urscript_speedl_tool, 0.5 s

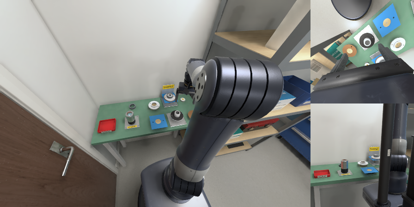R 184 452 452, 0 100 0, -98 0 18, 95. Base. Camera 692, 0 72 69, 100 0 0

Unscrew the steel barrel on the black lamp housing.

speedl(in_tool([0.053, 0.227, 0.049, 0.01, 0.01, 1.25]), a=5)
rq_move(70)
set_base([0.000, 0.000, 0.000])
